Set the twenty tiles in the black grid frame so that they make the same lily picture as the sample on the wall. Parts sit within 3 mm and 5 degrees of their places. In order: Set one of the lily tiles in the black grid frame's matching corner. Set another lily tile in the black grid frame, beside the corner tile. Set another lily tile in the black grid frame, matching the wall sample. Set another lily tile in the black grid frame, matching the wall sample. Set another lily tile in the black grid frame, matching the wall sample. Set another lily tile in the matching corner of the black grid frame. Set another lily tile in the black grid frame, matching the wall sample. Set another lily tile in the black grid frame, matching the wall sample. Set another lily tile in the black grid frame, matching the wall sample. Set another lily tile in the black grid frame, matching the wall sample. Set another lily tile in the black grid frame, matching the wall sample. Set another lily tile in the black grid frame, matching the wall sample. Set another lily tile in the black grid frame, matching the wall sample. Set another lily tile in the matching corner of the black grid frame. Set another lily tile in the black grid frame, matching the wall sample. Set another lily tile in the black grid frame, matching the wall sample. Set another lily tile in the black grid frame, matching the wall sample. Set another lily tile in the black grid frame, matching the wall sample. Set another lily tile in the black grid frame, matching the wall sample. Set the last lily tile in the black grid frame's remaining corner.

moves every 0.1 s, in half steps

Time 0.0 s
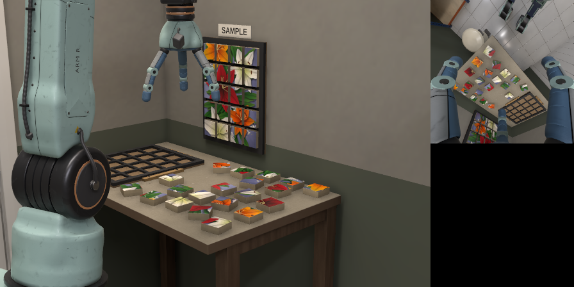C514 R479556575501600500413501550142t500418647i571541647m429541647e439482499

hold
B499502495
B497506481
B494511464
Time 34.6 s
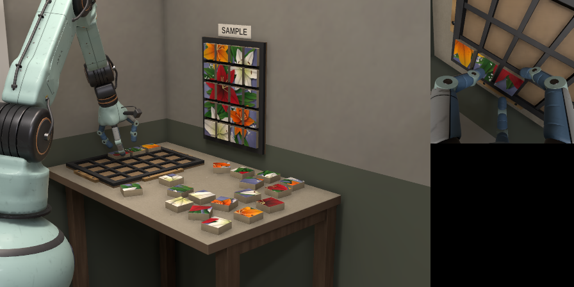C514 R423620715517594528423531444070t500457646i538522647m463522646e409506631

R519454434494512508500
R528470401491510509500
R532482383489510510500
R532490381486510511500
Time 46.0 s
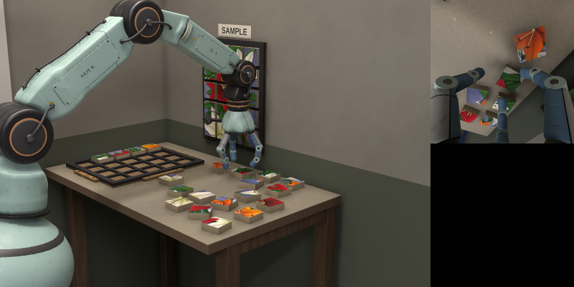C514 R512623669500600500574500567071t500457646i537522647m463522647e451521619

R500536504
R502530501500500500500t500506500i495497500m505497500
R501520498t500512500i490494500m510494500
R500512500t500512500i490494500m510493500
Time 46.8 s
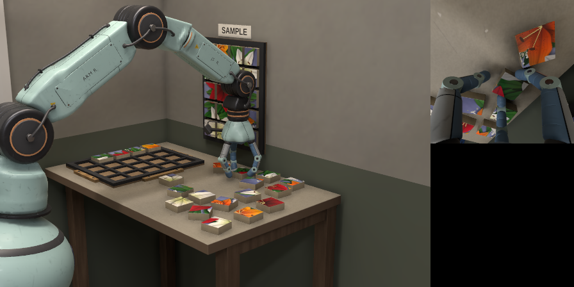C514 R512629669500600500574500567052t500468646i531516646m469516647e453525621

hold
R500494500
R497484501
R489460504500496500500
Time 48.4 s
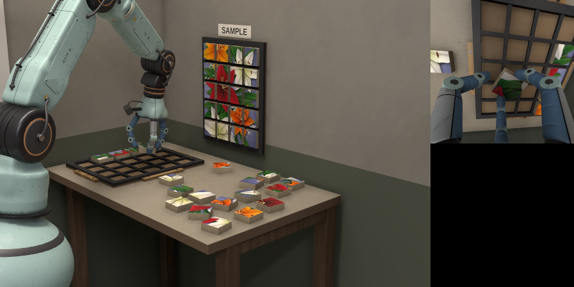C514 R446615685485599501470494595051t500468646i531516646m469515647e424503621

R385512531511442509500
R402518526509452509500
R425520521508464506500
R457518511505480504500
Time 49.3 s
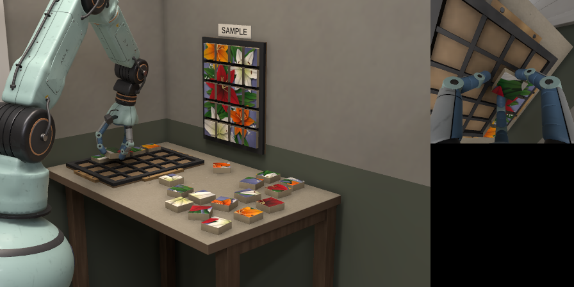C514 R422621691478598501435484575051t500468646i531516646m469515647e418504626

hold
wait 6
R499508502
R497518501502498501500
R497522501
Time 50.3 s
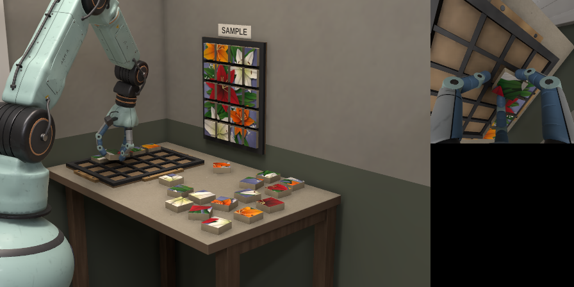C514 R422622692478597502435484574051t500468646i531516646m469515647e418505627

R500520500
R502514501
R502508501
R506506501
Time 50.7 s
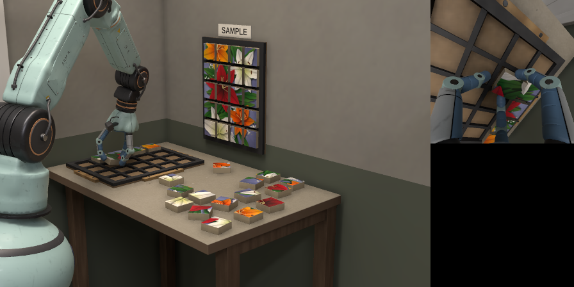C514 R422626692477597502435484574051t500468646i531516646m469515647e419506628

R510506498501500498500
R503506497499500488500
R496506498497500479500
R496504500499500484500t500498500i495499499m502500499
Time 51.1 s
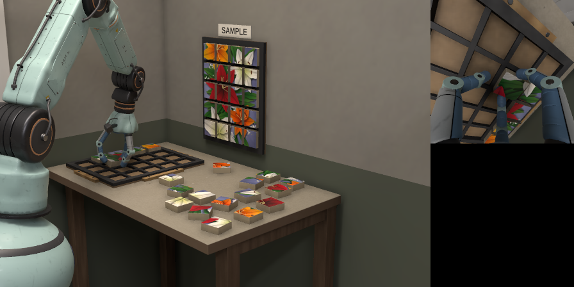C514 R423627692485599501434489574052t500468646i532517647m470516646e417506629

Rt500493501i501502500m498503500
Rt500490501i504504500m494505500
Ri504504500m494505500
R499500502i504503500
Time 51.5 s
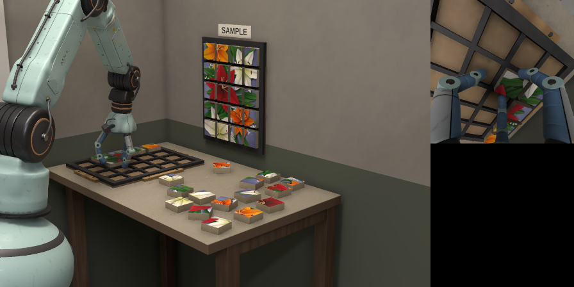C514 R423627692488599501433491574064t500460647i535520647m466519646e417505628

Ri502501500m498502500
hold
hold
hold
R500492500
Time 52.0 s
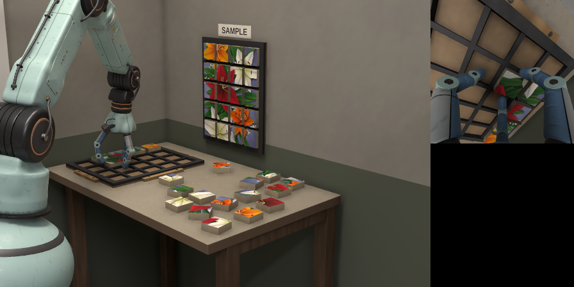C514 R423627692488599501433491574068t500458647i537521647m464521646e417506629

R502482496
R510464487499498497500
R526448472497498497500
R550454444496498494500
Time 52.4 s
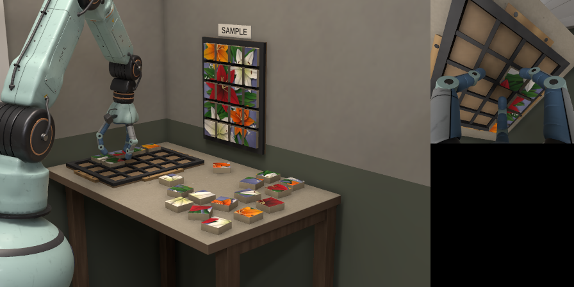C514 R427618687490599500432493573068t500458647i537521647m464521646e416501623

R572470419493500492500
R584480407491502491500
R585488405492502490500
R585492405492502490500
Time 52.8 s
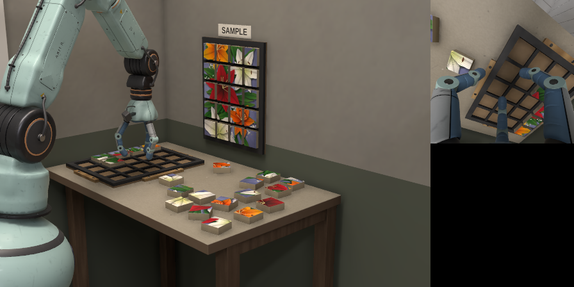C514 R446614667497600495433501574068t500458647i537521647m464521646e419495612

R587494401492504490500
R586498403490506489500
R587500401491506487500
R586502403492506488500
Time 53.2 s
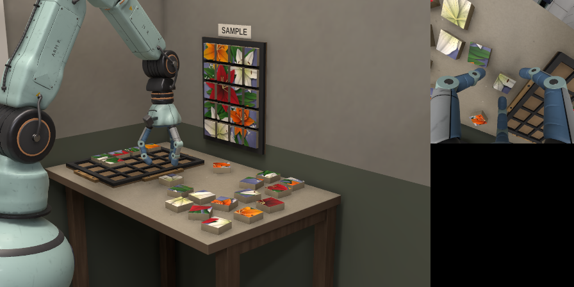C514 R465614646504599490436510577068t500458647i537521647m464521646e421493603

R586506403492506488500
R586510403490506489500
R584514407490504489500
R571518420492502490500
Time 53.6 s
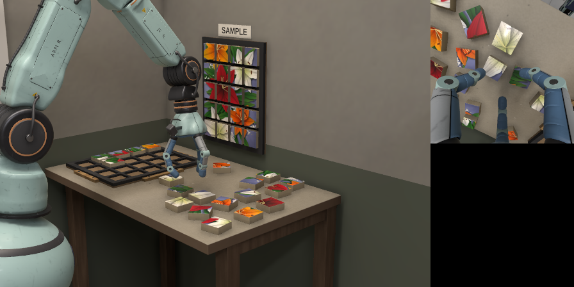C514 R484616625510598484440519578068t500458647i537521647m464521646e426493599

R557522438493500490500
R534520463
R516516485
R503508497
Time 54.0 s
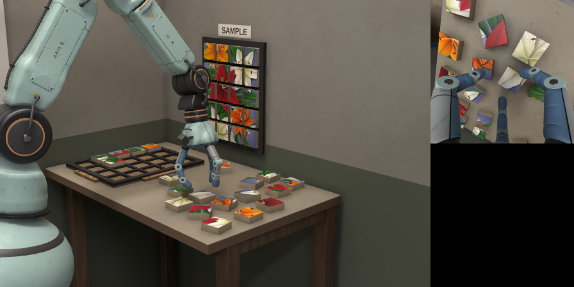C514 R490620618513598482441522577068t500458647i537521647m464521646e430495599

hold
hold
hold
hold
R502516501500498500500
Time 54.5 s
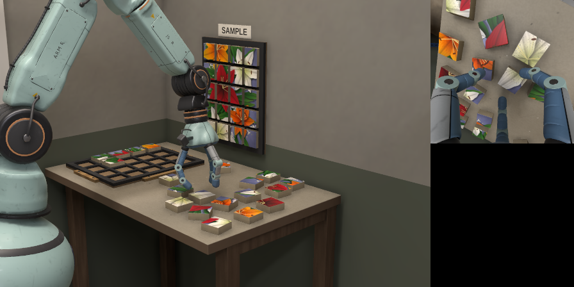C514 R490620618514597482441522577068t500458647i537521647m464521646e430495599

R503530503
R503534503
R502530501t500506500i495497500m505497500
R500522500t500501500i498499500m501499500
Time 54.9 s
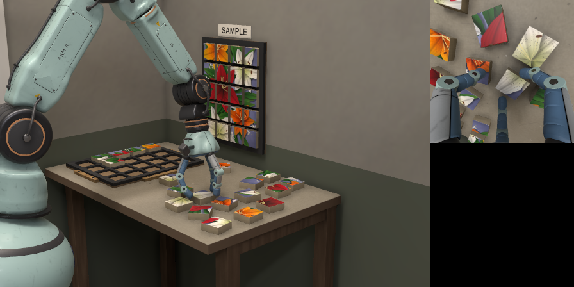C514 R490627619514597482440522577066t500459647i536521647m464521646e434498601

R500512500t500505499i494496499m506496499
Rt500505500i496497500m504498500
Rt500505500
Rt500504500i500501500m499501500
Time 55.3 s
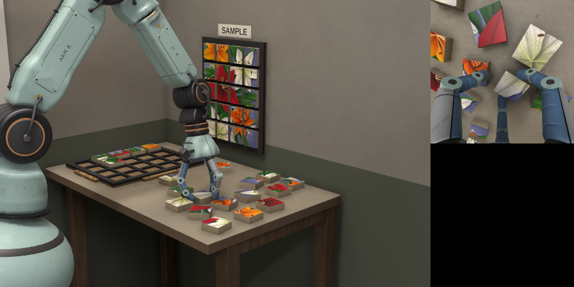C514 R490628619514597482440522577056t500465646i532518647m468518646e435499602

Rt500501500i499500500m501500500
Rt500503499i494497499m505497499
Rt500504499i492496498m508496498
Rt500504499i492496498
R500496500t500503499i492497498m508497498
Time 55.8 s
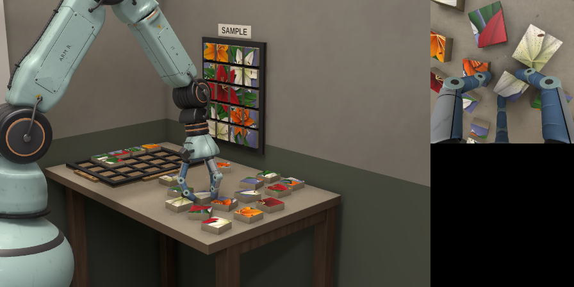C514 R490628619514597482440522577051t500470645i531516646m469516646e435499602

R498490499500502500500
R493472506501504498500t500501500
R482448516503504497500
R457444537507498499500
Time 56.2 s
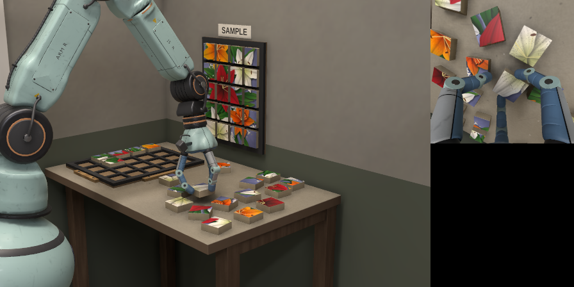C514 R488622620515597483442522578049t500471645i531515646m469516646e430495600

R426460565511486501500
R406472585513474501500
R398480590514468502500
R395488591514462502500
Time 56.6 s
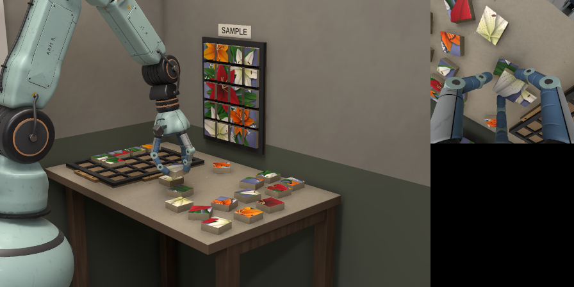C514 R470615637517598494430516569049t500471645i531515646m469516646e418489597

R397492591513458501500m507498499
R395494595511452501500
R396496593510448498500
R397498591511442496500
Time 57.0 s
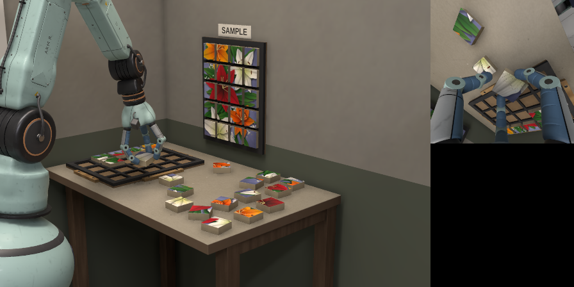C514 R447613657518598508410513542049t500471645i531515646m469515646e411488598

R398500590510438493500
R397502591509434491500
R398504594507430485500
R396508593506426483500
